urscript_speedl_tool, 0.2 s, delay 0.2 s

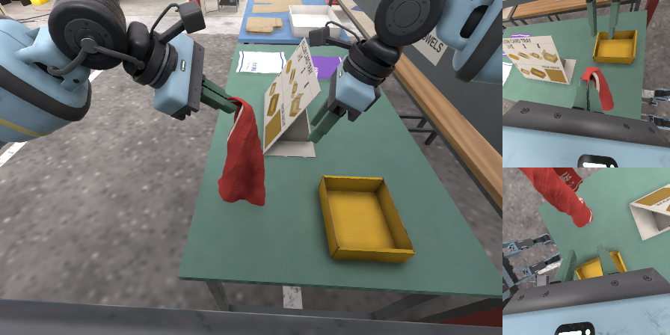R 126 277 349, -34 94 7, 27 2 96, 40. L -41 227 353, 67 68 30, -1 42 -91, 2. Base. Camera 1396, 0 75 67, 100 0 0

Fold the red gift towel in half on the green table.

speedl(in_tool([-0.047, 0.020, 0.008, 0.13, 0.13, 0.66]), a=5) # right
rq_move(163) # right
speedl(in_tool([0.022, -0.034, -0.025, 0.17, -0.41, 0.14]), a=5) # left
rq_move(255) # left
set_base([0.000, 0.000, 0.00])
